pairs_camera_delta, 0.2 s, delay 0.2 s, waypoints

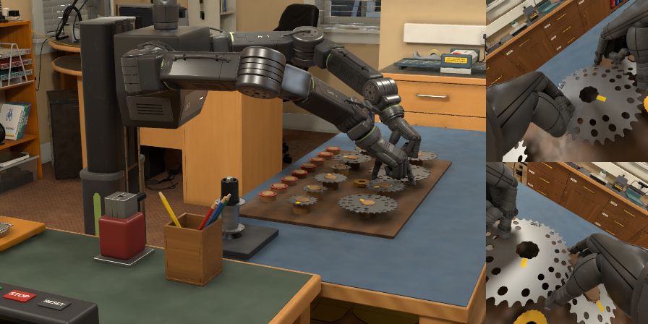R 362 42 1837, 13 85 51, 91 10 -40, 58, tips 12 -9 104, 13 87 105, 6 37 63, -8 34 55, -18 33 50. L 402 3 1931, -15 99 5, -80 -15 58, 0, tips 18 -37 68, 14 -41 105, 5 -37 62, -9 -34 56, -19 -32 50. Base. Camera 557, -1 -97 -26

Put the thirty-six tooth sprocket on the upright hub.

R: position x=+5 y=-2 z=+14 rotation rx=+0.0 ry=+0.1 rz=+0.0 grip=-1 thumb thumb_x=+0 thumb_y=+0 thumb_z=+0 index index_x=+0 index_y=+0 index_z=+0 middle middle_x=+0 middle_y=+0 middle_z=+0 ring ring_x=+0 ring_y=-1 ring_z=-1 little little_x=+0 little_y=+0 little_z=-1 | L: position x=+2 y=-1 z=+7 rotation rx=-0.6 ry=+0.1 rz=+0.4 thumb thumb_x=+0 thumb_y=+0 thumb_z=-1 index index_x=-1 index_y=-3 index_z=+1 middle middle_x=+0 middle_y=+0 middle_z=+0 ring ring_x=+0 ring_y=+0 ring_z=+1 little little_x=+0 little_y=+0 little_z=+1 | base forward=+0 left=+0 turn_left=+0.0
